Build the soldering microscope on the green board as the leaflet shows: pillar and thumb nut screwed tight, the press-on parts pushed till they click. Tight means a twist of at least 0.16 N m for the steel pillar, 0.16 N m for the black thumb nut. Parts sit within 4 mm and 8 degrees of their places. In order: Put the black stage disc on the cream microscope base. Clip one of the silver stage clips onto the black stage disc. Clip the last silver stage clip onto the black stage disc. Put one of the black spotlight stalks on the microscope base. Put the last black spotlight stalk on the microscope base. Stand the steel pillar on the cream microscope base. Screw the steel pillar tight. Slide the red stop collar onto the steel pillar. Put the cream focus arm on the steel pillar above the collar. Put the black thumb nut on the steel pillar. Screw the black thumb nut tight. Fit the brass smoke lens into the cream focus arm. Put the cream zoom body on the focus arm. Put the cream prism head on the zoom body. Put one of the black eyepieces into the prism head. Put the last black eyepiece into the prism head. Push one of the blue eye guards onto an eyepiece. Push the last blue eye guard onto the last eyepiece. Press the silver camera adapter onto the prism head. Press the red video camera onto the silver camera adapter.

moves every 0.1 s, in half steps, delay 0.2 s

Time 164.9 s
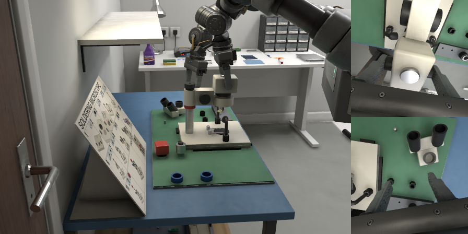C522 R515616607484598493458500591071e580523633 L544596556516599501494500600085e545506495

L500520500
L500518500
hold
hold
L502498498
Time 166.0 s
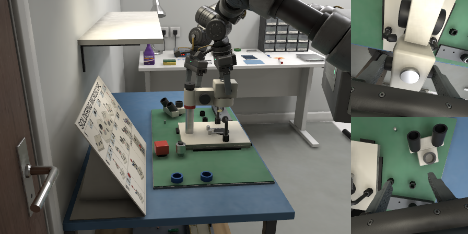C522 R516615607484598493458500591071e580523633 L544600557515599501494500600086e543509495

L500496498
L496472498
L492446499
L488428501
L490426497
L485424488504488498500
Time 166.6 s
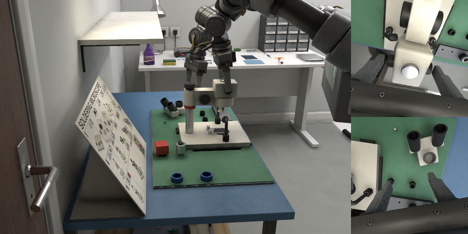C522 R515616607484598493458500591071e580523633 L543595556515599501493500600095e545506495

L479424477506474497500
L469436456509466495500e483472421
L467454440509466493500e473482408
L464478427509464493500e460498393
L466498426509464493460e456514392
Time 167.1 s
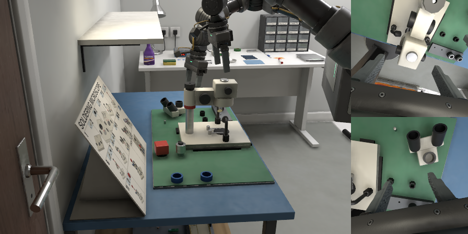C522 R516615607484598493458500591071e581523633 L539578553516598507480497598095e546498485

L469520424509466491460e456528392
L472532426509466491460e458540394
L474542430507466491460e461548401
R498500502 L480550433507466489500e465554405
R489504511 L483558440507466489500e470558410
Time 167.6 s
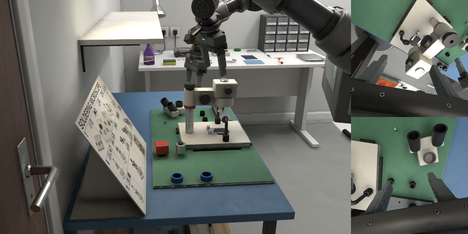C522 R516615607484598493458500591071e581523633 L531578535519596520452491587077e536501459

R475512523e488522497 L484562444510466487500e476562413
R462520534e481536492 L488560450508468487500
R453524541e476538485 L489558456508468487500
R453526539 L494550465508468485500
R462526534 L496544469508468485500
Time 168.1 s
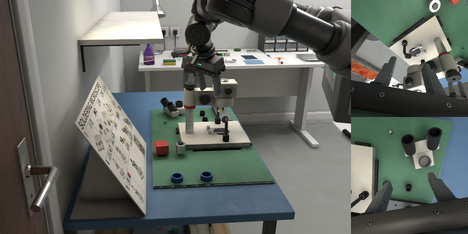C522 R511617610484598493458500591071e579527632 L526591520521592532428492569051e529515438

R475524521 L499532478508468483500
R487522511 L500524486506470485500
R494514503 L501512494505480489500
R498508500
hold
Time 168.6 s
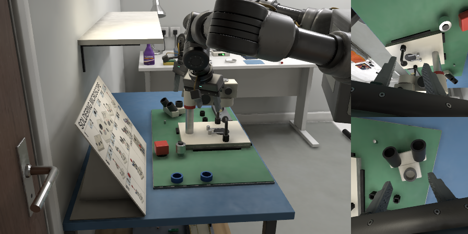C522 R503623617484598493458500591071e574534628 L525601513522587543412499547051e528528424

hold
hold
R498522498
R495546495e489542495
R491570495e485560492
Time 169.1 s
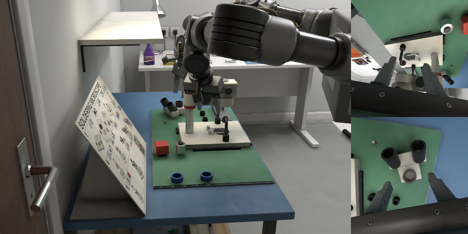C522 R503625617484598493458500591071e573535628 L525602513522586545410500544051e528529422

R489576495
R490566497
R492546497500500500500
R496524498
R498510498
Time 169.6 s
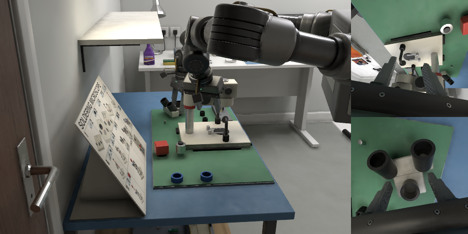C522 R501640616484598493458500591071e570546625 L525602513522586545410500544051e528529422

R500502500
hold
hold
R500500500500500500473
hold
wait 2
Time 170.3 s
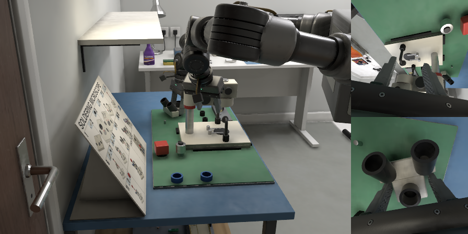C522 R500642616484598493458500591071e569549624 L525602513522586545410500544051e528529422

hold
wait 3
R500488500
R502472498500498500500
R508444485502490498500
R518422470504482496500
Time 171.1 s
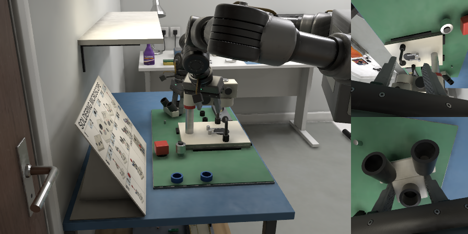C522 R500642616485599493457500591056e569549624 L525602513522586545410500544051e528529422

R524404450505472495500
R530400437505468493500e504414480
R531402429505464493500
R531406427507464493500
R531406427505464493500
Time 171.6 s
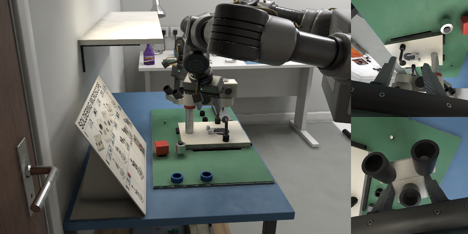C522 R505623606490599494441499581056e570535623 L525602513522586545410500544051e528529422

R531406427503464490500
R533406427503464490500
R535410426503464490500
R541412422503464492500
R548418421501464490500e516434450
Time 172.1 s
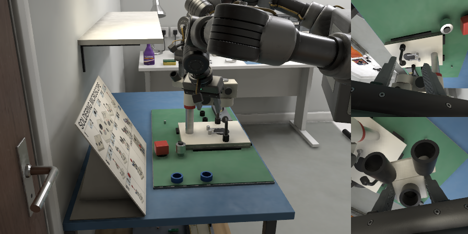C522 R513601589498600496420501559056e571517614 L525602513522586545410500544051e528529422

R556424418501462490500e520436452
R559436424501458490500e519446458
R542460449497432494500e518456470
R519482478492402497500e515468478
R502496498490380501500e514474484
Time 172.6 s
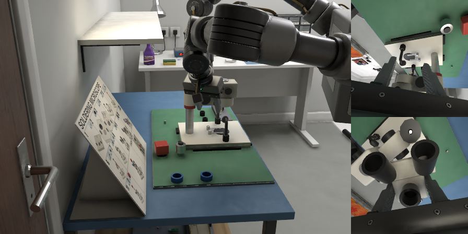C522 R525584571506600499405506530056e575502603 L525602513522586545410500544051e528529422

R500498500490376503500
R500496500492378503500
R502496498492378503500
R500496498490378503500e505490493
R507496495490382501500e502496500
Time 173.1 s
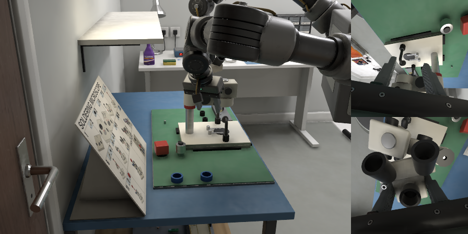C522 R526583570507600499422505437056e578496598 L525602513522586545410500544051e528529422

R530486471492410497500
R559480447497440494500
R572484434499460490500
R567500441499466490500
R545516463499474490500
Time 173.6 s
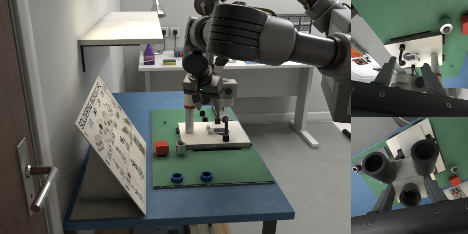C522 R532581563510600499488500401056e580492596 L525602514523586545410500544051e528529422

R520526484497482494500
R506520497
R502508498498496498500
hold
hold
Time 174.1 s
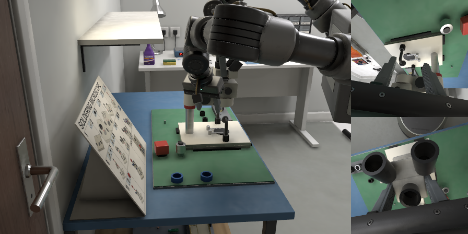C522 R540585557515599500505499400056e580492594 L525602513523586545410500544051e528529422

hold
R502500502502500498500
R502504500502498498500
R502506498
R502508498
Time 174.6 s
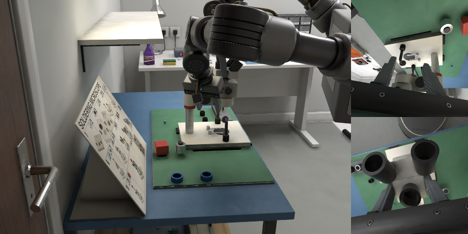C522 R540585557516599501506500400056e579492593 L525602513522586545410500544051e528529422

R500510500
R500510502
hold
R502500500
hold
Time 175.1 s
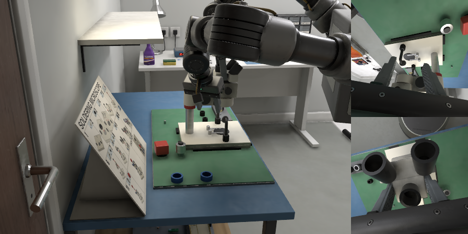C522 R540588556516599501507500400056e578494593 L525602513522586545410500544051e528529422

hold
R502508500
R502516500
R502520500
R502524500
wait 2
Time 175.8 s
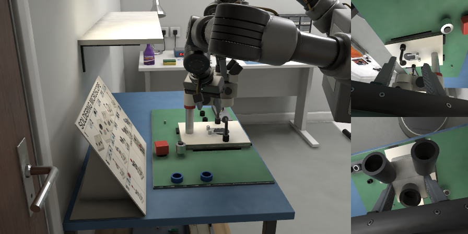C522 R541588556515599501506500400056e578494593 L526602513522586545410500544051e528529422

R502510502
R500500502
R502496502
R502494500
R502494500
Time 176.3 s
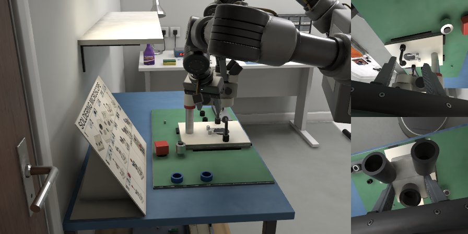C522 R540588556516599501506500400056e578494593 L525602513522586545410500544051e528530422

hold
hold
R502496500500500500510
hold
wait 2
R498488500
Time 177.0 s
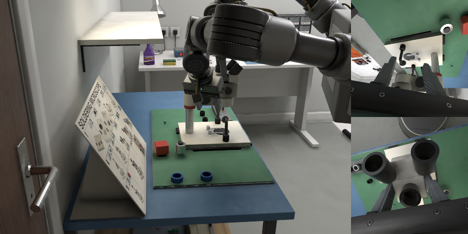C522 R541588556515599501507500400064e578494594 L525602513522586545410500544051e528529422

R494464499
R490444499
R492436499
R492434499
R490434499
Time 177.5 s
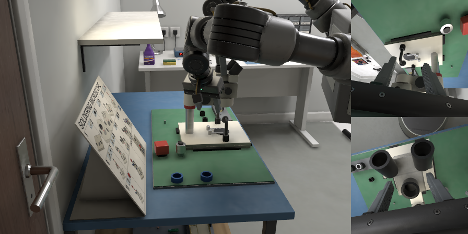C522 R539582556515599501507500400066e580491592 L525602513522586545410500544051e528529422

R488438517500504498500
R488444549500512498500
R493468578498520498500
R499506597496524496500
R502544599496526496500
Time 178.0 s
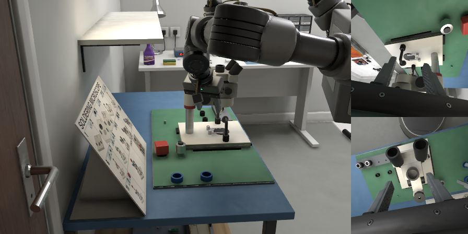C522 R537566559516599501504500400066e586484588 L525602513522586545410500544051e528529422

R505568593496526496500e487544591
R509578582496524496481e485554593
R511582576498524496500e483568593
R511586574499524494500
R512588570499526494500
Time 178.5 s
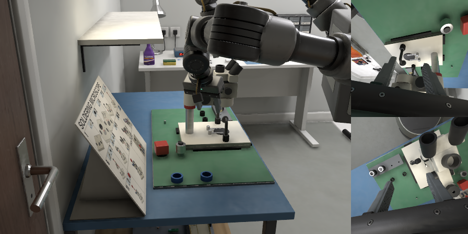C522 R537576582519598494483497402066e585491607 L525602513522586545410500544051e528529422

R510590570497526494500
R510590566498524496500
R512590566499524494500e498578564
R515592564499524494500
R515592564499526494500
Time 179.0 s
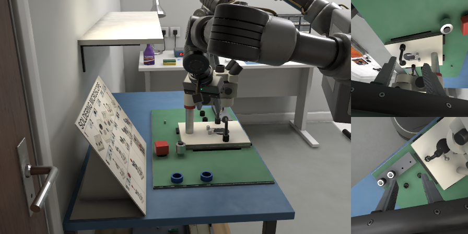C522 R540597599522597487462497408047e583507625 L525602513522586545410500544051e528529422

R513592562499524494500
R514586554499524492500e503576541
R513578544499524492500
R513562530499522494500
R511548513498516496500
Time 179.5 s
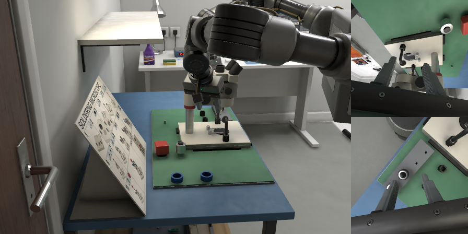C522 R543620614525595481444498417047e583526637 L525602513522586545410500544051e528529422

R508530501500510498500
hold
hold
hold
hold
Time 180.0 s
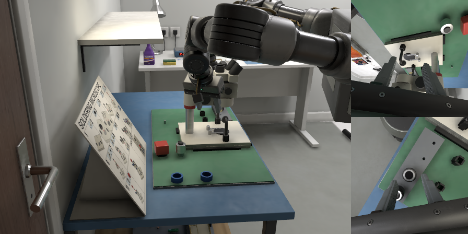C522 R546630617526594478434500425047e583535641 L525602513522586545410500544051e528529422

R506520497
R511540491
R513548489
R509538491
R507524495
hold
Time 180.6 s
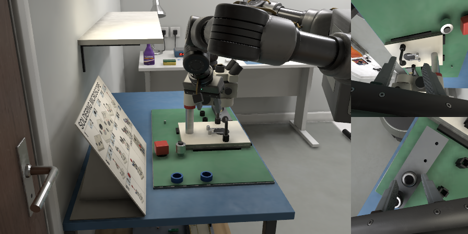C522 R547636616526594478434500425047e583539642 L525602513522586545410500544051e528529422

hold
hold
R500500500500500500473
hold
hold
hold
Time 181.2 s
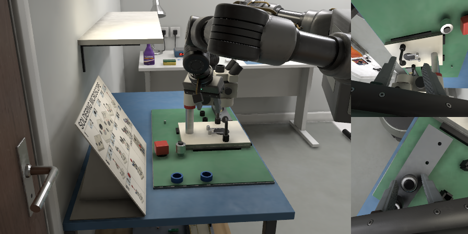C522 R548639615526594478434500425047e583541642 L525602513522586545410500544051e528529422

hold
hold
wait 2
R500464498
R502428496
R508400485499494506500
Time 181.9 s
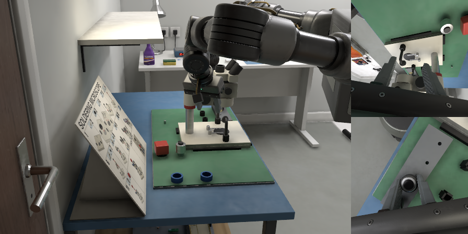C522 R548639615526594478434500425030e583541642 L525602513522586545410500544051e528529422

R518400470498490514500
R526402453500486518500
R531410441500486520500
R536416432500484520500
R537420426502484520500
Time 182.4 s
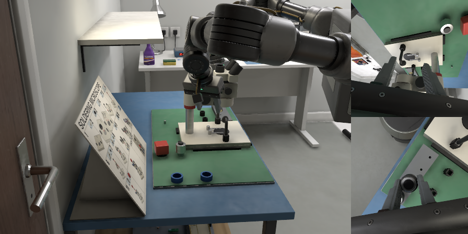C522 R551619610519596479438495421030e591528646 L525602513522586545410500544051e528529422

R537424422502484518500
R536424420502484518500
R534426417502484518500
R530426415502484520500e506440468
R526428414504484519500e501434460
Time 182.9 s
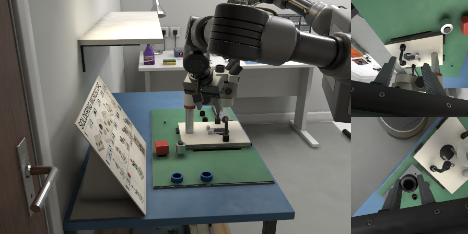C522 R559599593505598482451487414030e599517647 L525602513522586545410500544051e528529422

R522426412504484519500e498432449
R516428411504484519500e493432441
R509428408504484519500
R499432409506484519500
R490436412506484519500
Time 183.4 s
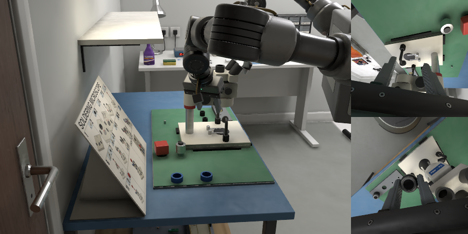C522 R565582572491599486465483408030e599501637 L525602513522586545410500544051e528529422

R477450421506484519500
R470466434506484519500
R467492458506488515500
R472508479505492511500
R483514494
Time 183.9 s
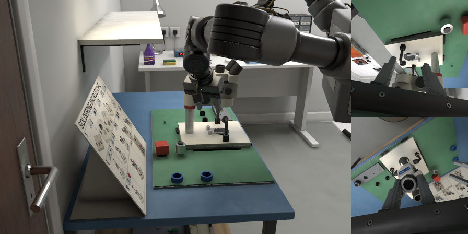C522 R562568552477597489481484403030e595488619 L525602513522586545410500544051e528529422

hold
hold
hold
hold
R500502500
